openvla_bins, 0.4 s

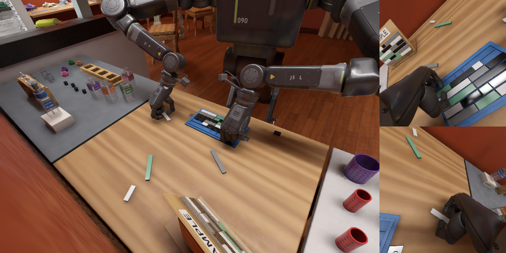R -103 -42 783, 17 68 71, -84 47 -25, 10, tips 17 29 107, 18 65 108, 6 43 74, -10 40 66, -22 39 59. L 146 36 663, 17 61 78, 64 -67 38, 3, tips 18 -33 107, 18 -58 108, 7 -45 65, -10 -42 58, -22 -41 52. Base. Camera 490, -6 -74 -67

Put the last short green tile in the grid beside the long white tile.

128 128 128 128 128 128 3 128 132 128 129 122 128 128 128 128 128 128 128 128 128 128 128 128 128 128 128 128 11 128 132 130 128 124 130 128 128 128 128 128 128 128 128 128 128 128 128
